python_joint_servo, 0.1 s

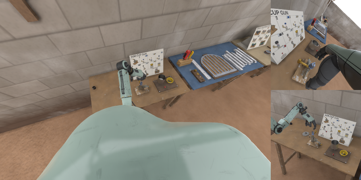R joints 12 22 96 -39 -108 68, 580 -234 236, 0 0 -100, -11 -99 0, 95, tips 19 -2 149, 30 113 150, 8 112 150, -13 48 80. Torso joints 829. Base. Camera 92 -24 952, 46 -18 -87, -36 -93 0
arm.servo_j([0.215, 0.380, 1.672, -0.687, -1.889, 1.191])
arm.gripper.move(0.095)
arm.move_thumb(0.019, -0.002, 0.149)
arm.move_index(0.030, 0.113, 0.150)
arm.move_middle(0.008, 0.112, 0.150)
arm.move_ring(-0.013, 0.048, 0.080)
torso.move(0.829)
base.move(0.000, 0.000, 0.000)

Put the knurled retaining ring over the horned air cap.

arm.servo_j([0.143, 0.368, 1.701, -0.668, -1.855, 1.119])
arm.gripper.move(0.078)
arm.move_thumb(0.019, 0.009, 0.149)
arm.move_index(0.030, 0.105, 0.150)
arm.move_middle(0.008, 0.101, 0.150)
arm.move_ring(-0.013, 0.048, 0.079)
